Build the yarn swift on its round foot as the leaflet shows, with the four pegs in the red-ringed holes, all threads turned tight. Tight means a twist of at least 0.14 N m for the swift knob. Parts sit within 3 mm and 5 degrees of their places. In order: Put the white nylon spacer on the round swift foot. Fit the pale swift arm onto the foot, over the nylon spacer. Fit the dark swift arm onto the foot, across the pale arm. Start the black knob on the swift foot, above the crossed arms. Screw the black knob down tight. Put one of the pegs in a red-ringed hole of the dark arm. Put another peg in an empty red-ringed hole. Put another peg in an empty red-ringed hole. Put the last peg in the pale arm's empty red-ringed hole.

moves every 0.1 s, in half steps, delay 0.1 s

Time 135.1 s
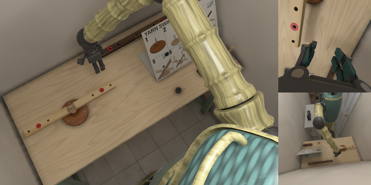C568 R444794409500600500447500585058e517642390

R563506590
R563506590e564526537
R563508590e563530535
R563510590e558532531
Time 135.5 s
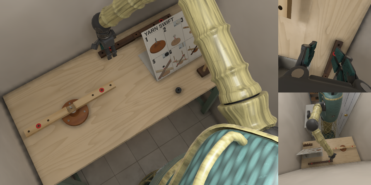C568 R457795429500600500447500585058e531647398

R562510589
R561518587
R559528584
R549544573
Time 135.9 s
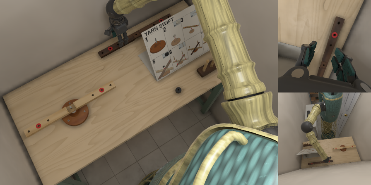C568 R471798449500600500447500585058e544655405

R540558558
R522556531
R506542510
R499520498
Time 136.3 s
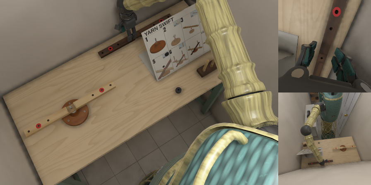C568 R480810462500600499447500585058e548667408

hold
R499498498
hold
hold
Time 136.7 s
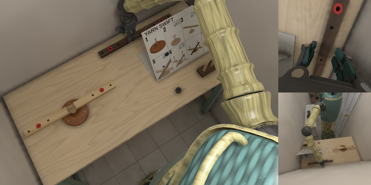C568 R480812462500600500447500585058e547669408

hold
hold
R498498497
hold
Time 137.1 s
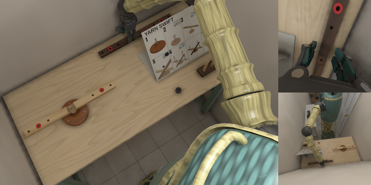C568 R480812462500600500447500585058e547669408

hold
hold
R498518501
R498538501e498538504
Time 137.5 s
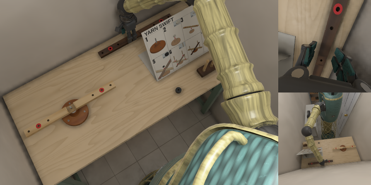C568 R480813462500600500447500585058e547669408

R497544499e492540503
R498536501e490528499
R499518498e496516500
hold
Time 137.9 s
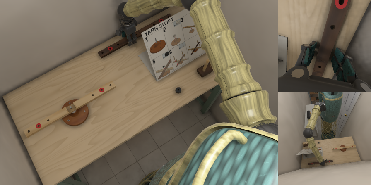C568 R479821462500600500447500585058e545677408

hold
R500500500500498500460
R500500500500498500460
R500500500500500500460
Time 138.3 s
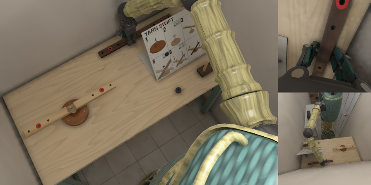C568 R479821462500600500447500585044e545677409

R500498500500500500464
hold
hold
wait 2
R499476498
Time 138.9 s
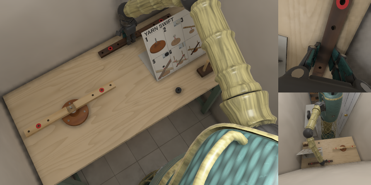C568 R479821462500600500447500585035e545678409

R500450496
R500420488502496499500
R498404478501490497500
R495402463499482498500
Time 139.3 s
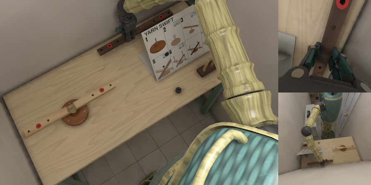C568 R479809460499600501445499583035e547669408

R495410444499476498500e530422491
R493426426499470498500e525426487
R491440413499466498500
R489458402499464498500
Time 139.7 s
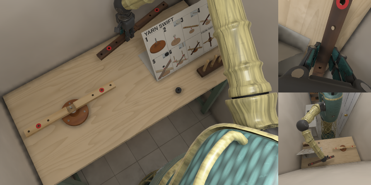C568 R478792447500600501429499571035e553651406

R488472396499464498500
R488486393499464498500
R488494393499464498500
R484498394499464498500e478474484
